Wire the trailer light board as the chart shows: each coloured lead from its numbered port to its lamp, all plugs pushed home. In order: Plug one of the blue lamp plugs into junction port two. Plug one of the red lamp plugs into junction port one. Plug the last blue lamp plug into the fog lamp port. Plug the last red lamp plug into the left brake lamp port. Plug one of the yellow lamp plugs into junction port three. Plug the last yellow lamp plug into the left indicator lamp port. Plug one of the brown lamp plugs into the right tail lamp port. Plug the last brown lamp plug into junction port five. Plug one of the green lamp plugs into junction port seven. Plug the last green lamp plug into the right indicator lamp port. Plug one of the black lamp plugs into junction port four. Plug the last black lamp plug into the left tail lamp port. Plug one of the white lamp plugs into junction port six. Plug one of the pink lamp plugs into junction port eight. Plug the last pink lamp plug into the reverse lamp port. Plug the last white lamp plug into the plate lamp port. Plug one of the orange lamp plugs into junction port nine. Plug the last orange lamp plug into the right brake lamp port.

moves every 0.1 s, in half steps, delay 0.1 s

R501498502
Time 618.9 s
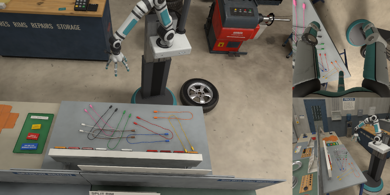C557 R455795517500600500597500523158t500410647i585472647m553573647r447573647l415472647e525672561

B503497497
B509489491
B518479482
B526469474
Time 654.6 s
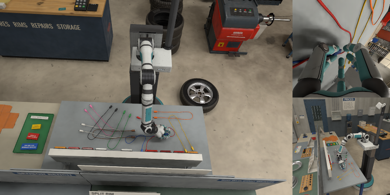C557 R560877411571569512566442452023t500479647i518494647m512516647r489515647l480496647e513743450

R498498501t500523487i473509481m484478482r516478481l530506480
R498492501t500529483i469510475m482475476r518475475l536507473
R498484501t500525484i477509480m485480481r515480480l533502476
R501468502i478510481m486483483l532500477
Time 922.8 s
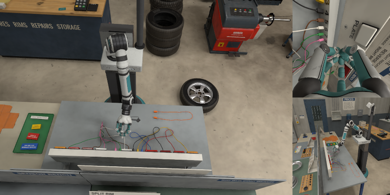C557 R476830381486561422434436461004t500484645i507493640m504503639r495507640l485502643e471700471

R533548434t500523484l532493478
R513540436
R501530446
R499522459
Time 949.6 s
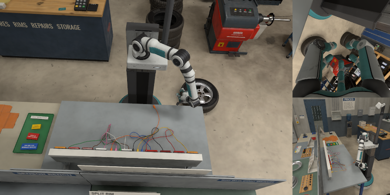C557 R595864501473564572537438569050t500467647i532490646m519527647r481526646l468490647e569738489

R500498503
hold
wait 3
R497498503
R495498504
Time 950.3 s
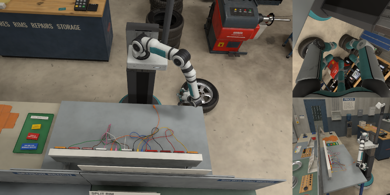C557 R596864501471564571535438570050t500467647i532490646m519527647r481526646l468490647e569738490

hold
hold
hold
B502497500
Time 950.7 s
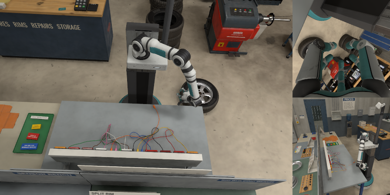C557 R595864501471564571535438570050t500467647i532490646m519527647r481526646l468490647e569737490

B506490500
B512479500
B519468500
B525459500
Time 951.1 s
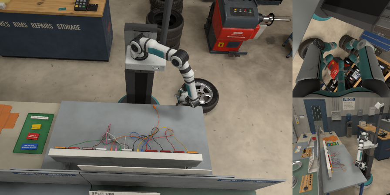C557 R587864497471564571535438570050t500467647i532490646m519527647r481526646l468490647e560737485

B528452500
B530448500
B531447499
B530449499
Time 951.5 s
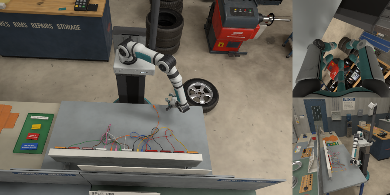C557 R564864484471564571535438570050t500467647i532490646m519527647r481526646l468490647e538737472

B528452500
B525458500
B520467500
B514477500
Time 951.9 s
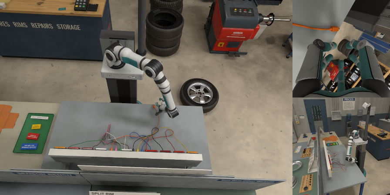C557 R544864473471564571535438570050t500467647i532490646m519527647r481526646l468490647e519738462

B507487500
hold
hold
hold
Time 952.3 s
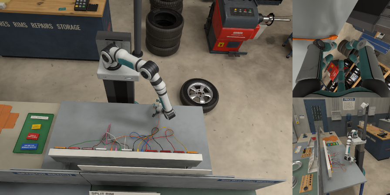C557 R542864472471564571535438570050t500467647i532490646m519527647r481526646l468490647e516738460

hold
hold
hold
hold
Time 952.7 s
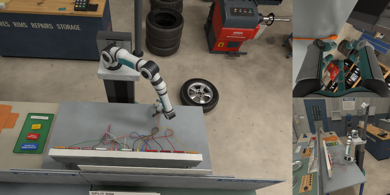C557 R541864471471564571535438570050t500467647i532490646m519527647r481526646l468490647e515737460

hold
R488504510500496500500
R476512518500490500500
R470522523500486500500
R468532525500486500500
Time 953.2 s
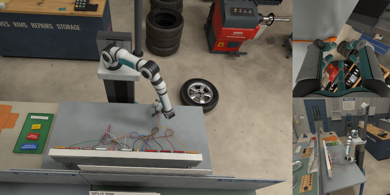C557 R538866474468564570531438572050t500467647i532490646m519527647r481526646l468490647e517738461

R474536519500488500500
R485536513t500503499i499500500m499498500r501499500l502501500
R494526505499498498500i498501499m498497499l503501499
R497518503t500509497i490503496m493491496r506492496l511504496
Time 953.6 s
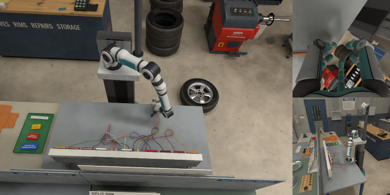C557 R534874477463564567527438574048t500468647i531490646m519526647r481526646l469490647e518744462

R498512501t500502500i498501500m499498500r501499500l503501500
R498508501t500504501i497501501m498498501r502497501l503501501
R499506498t500505501i496501502m498497502r502497502l504501502
R499504498t500509501i492503501m495493501r505493501l507502501
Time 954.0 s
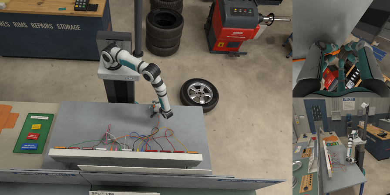C557 R534877477463564567526438574038t500474646i527491646m516522646r484522646l475493646e518746462

Rt500510500i490503500m494491500r506491500l509502500
R498500501t500501499m497496499r505494499l503499499
Rt500510493i487504491m491488491r508489491l517502490
Rt500519487i477508482m485480481r514481482l529505480
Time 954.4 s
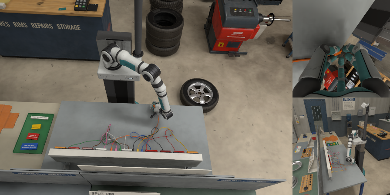C557 R534877477463564567526438574021t500480647i517494646m510514646r490514646l479496647e518747462

R498494501t500524484i474509477m483477477r516478477l533505475
R498484501t500520486i482507485m488483483r512484484l529501479
R497468503t500521486i481509485m487484484r513483484l530499479
R495456507i482510486m488485485
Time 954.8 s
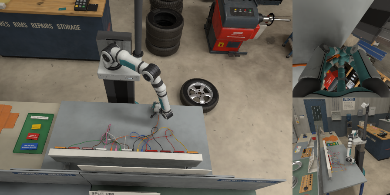C557 R534875476463564567526438574005t500484644i507494639m505505638r495508640l485503642e518743462

R495454507r512482484l529498480
R495460507
R497476505
Rt500521486i482510485m488486486l529497480
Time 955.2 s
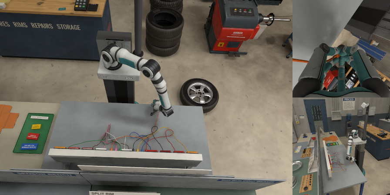C557 R534866477463565567526438574005t500484644i507494639m505504638r495508640l486503642e517736463

R498496501
hold
R500498500t500522486l530496480
R507494496500506500500
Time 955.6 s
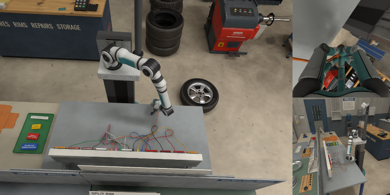C557 R534866478463564567526438574005t500484644i507494639m504504638r495508640l486503642e517736463

R516490488500514500500
R526484481500520500500
R534480476499526498500t500522485i481510485m488486485r512481483l530495479
R545476472497532500500
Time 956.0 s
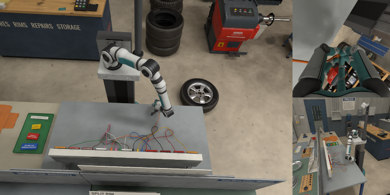C557 R539864474471564571535438570004t500484644i507494639m504503638r496508640l486503643e515735460

R548474469497536500500
R549474468499538498500
R549474465499538498500t500523485l531494479
R546472465499538498500
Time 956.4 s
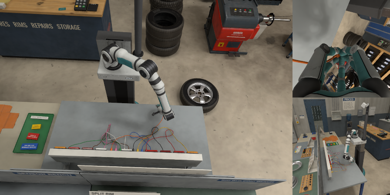C557 R550858467491566575553439559004t500484644i507494639m504503638r496508640l486503643e511733457

R545472464499538498500
R544470462500538500500
R541470459498538501500
R539468456497536500500t500523484i481510484l531493478
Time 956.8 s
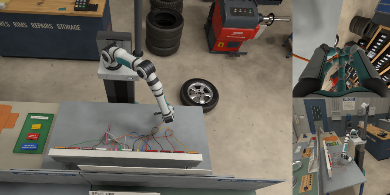C557 R562853458513566574568440542004t500484645i507494639m505503638r496508640l486503643e508729454

R537466454499536498500
R535466451500538500500
R533464450500538500500
R532464448499538498500l531492478
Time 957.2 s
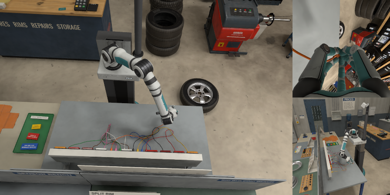C557 R571845447533567567577440522004t500484645i507494639m505503638r496508640l486503643e504725453

R531462447499538498500
R527460445500536500500
R523458443500536500500
R518456442499538498500
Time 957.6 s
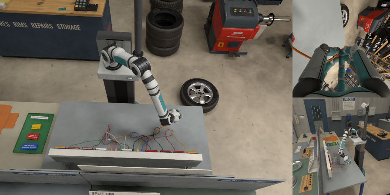C557 R578837434550567555580440499004t500484645i507493639m505503638r496508640l486503643e500720452

R514454446499538498500
R507450447500536500500
R502444448500536500500t500524483l531491479
R497442450500538500500
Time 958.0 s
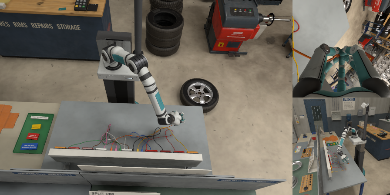C557 R582827420564567538577440477004t500484645i507493639m505503638r496508640l486503643e495712453

R489438451499538498500
R481434450499536498500
R475432453500536500500
R466430458500536500500
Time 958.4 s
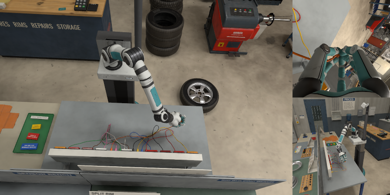C557 R579814408572567518567440456004t500484645i507493639m505503638r496508640l486503643e488701457

R459430462498534501500
R450434467498534501500
R441438472500536500500
R432442480500536500500
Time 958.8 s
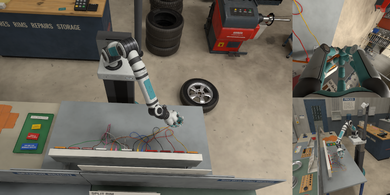C557 R570799399574567498553440440004t500484645i507493639m505503638r496508640l486503643e478688465

R423448487500536500500l531490479
R414454495500534500500
R409458502500532500500
R405462506500532500500
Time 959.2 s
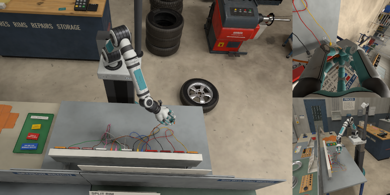C557 R552788396571567478534440428004t500484645i507493639m505503638r496508640l486503643e467678477

R404466509498532501500
R411470511498528501500
R420474508500524500500
R434480507501520502500
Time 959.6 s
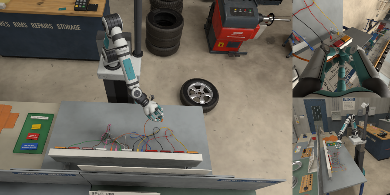C557 R532781397565566462517439422004t500484645i507493639m505503638r496508640l486503643e457671490

R453484507501516502500l531489479
R474490504
hold
R498500501
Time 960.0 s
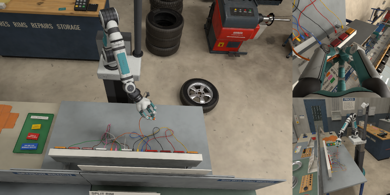C557 R523779397561567457510440421004t500484645i507493639m505503638r496508640l486503643e455670494

hold
hold
hold
hold
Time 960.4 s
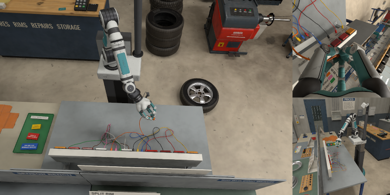C557 R523779397561567457510440421004t500484645i507493639m505503638r496508640l486503643e455670494

R480500504500502500500
R459502504l531488479
R435506504499504498500
R418510503499506498500
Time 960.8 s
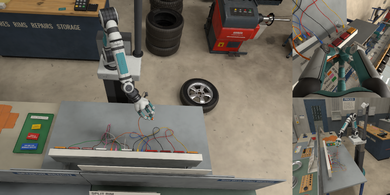C557 R518779397560567456509440421004t500484645i507493639m505503638r496508640l486503643e453669496

R405516500500506500500
R397520497500508500500
R394524494499510498500
R396528492499512498500
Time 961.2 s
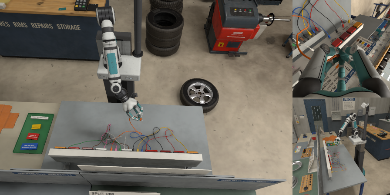C557 R496783397558566453504439420004t500484645i507493639m505503638r496508640l486503643e449669496

R396532492500514500500
R396532492497516500500l531487479
R397536494497518500500
R398540495499520498500
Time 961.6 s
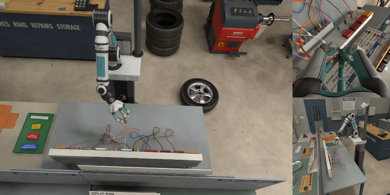C557 R473791394554565446495438421004t500484645i507493639m505503638r496508640l486503643e444670490

R401544496499522498500
R402546497497524500500
R405548500497526500500
R406550502497526500500
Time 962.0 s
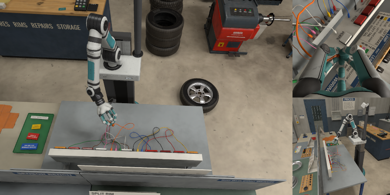C557 R451801393545563437481437424004t500484645i507493639m505503638r496508640l486503643e436674481

R409554502497528500500
R411558501496530498500
R413560501496530498500l531486480
R415560500497530500500
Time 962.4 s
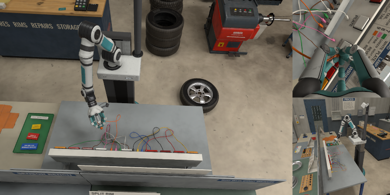C557 R431814392531561427465436432004t500484645i507493639m504503638r496508640l486503643e425682470

R417560495496532501500
R420558490496534501500
R425556478494534500500
R429552467494534500500
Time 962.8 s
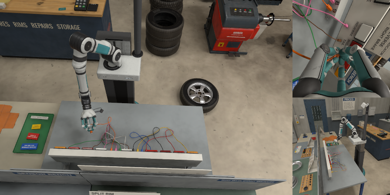C557 R412827390513559420449435444004t500484645i507493639m504503638r495508640l486503643e415693459

R434546448496534501500
R444536432496532501500
R460528423497528500500
R474522424497522500500
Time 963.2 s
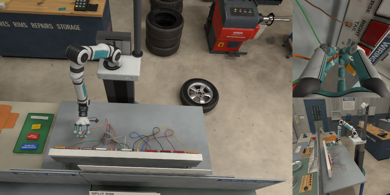C557 R397837377493556417438433460004t500484645i507493639m504503638r495508640l486503643e413704449

R486520438498516501500
R495518454498510501500
R500508476
R502500493
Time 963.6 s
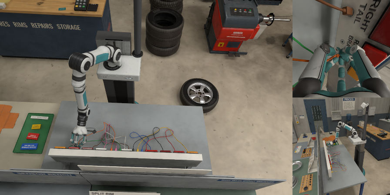C557 R394842365485555418434432467004t500484645i507493639m504503638r495508640l486503643e415710444

hold
Rl531485480
hold
hold
hold
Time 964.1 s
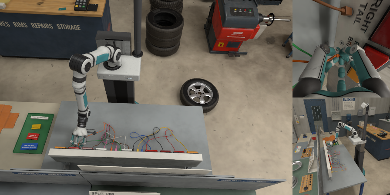C557 R394842365485555418434432467004t500484645i507493639m504503638r495508640l486503643e416710444

R501498502
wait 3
R503506500498498501500
R504514499497496500500
R505516493499496498500
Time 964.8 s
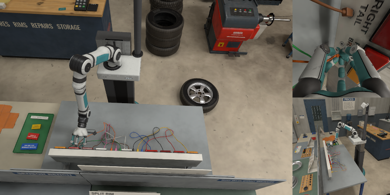C557 R395844364486554417435432467004t500484645i507493639m504503638r495508640l486503643e415712442

R505514490500498500500
R505510490
R503506492
R501502492
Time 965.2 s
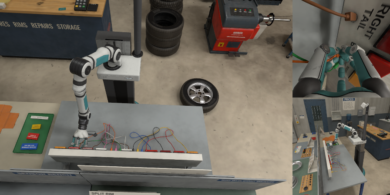C557 R396847362487554417435432466004t500484645i507493639m504503638r495508640l486503643e415715441

R499500493
R500498494
R500498494
hold
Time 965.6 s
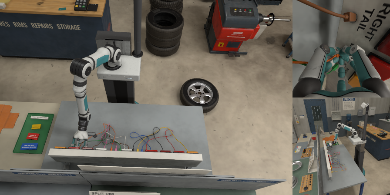C557 R396847360486554417435432466004t500484645i507493639m504503638r495508640l485502643e416716440

hold
hold
R500498497497500500500
R500498494
R501498492496500501500
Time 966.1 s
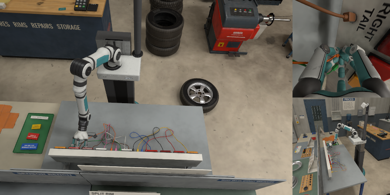C557 R396847360486554417435432467004t500484645i507493639m504503638r495508640l485502643e416716440

R501498489
R500498484
R500498482496498501500
R499498477
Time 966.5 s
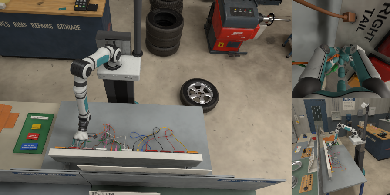C557 R396847359486552416435431468004t500484645i507493639m504503638r495507640l485502643e416717439

R499498477
R498498483t500523485l531501477
hold
R498498491
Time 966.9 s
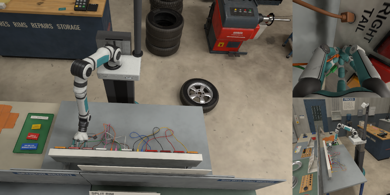C557 R396847358486552416435431468004t500484645i507493639m504503638r495508640l485503643e416718439

R499498498500500500500
R498498504
R498496507500500500500
R498496507
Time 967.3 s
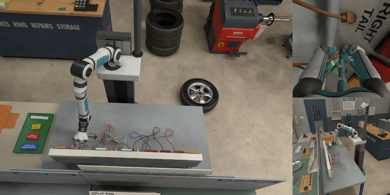C557 R396847358486553416435431468004t500484645i507493639m504503638r496508640l486504643e416717439

R498496507500500500500
hold
hold
R499496508
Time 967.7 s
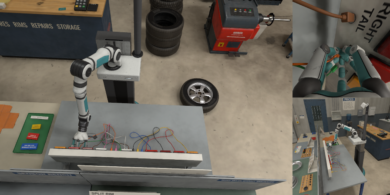C557 R396847358486553416435431467004t500484645i507493639m504503638r496509640l486504643e416717439

R499496508503500500500
hold
R499498508500500500500t500523484i481511484m487485485r512480482l530498478
hold
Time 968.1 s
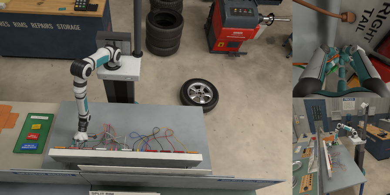C557 R396847358487553416435432467004t500484645i507493639m504503638r496509640l486504643e416716440

hold
R498496504t500518489i485508488m490489489r509484487l524499484
R498496501t500506497i495503497m497496497r503494497l509500496
R498492501t500499500i501500500m500501500r500501500l499500500
R500490503m500501500
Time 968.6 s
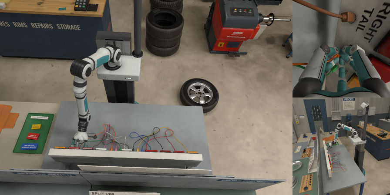C557 R396847358487553416435432467006t500483646i507493640m505503639r496509641l485504644e416716440

R500490506m500500499r500500499
R499490508t500503499m499499499r501498499l502500499
R499490514t500501499i501501500m500500499r500500499l501500499
R500488521t500497498i504500500m503504500r498503499l497498499
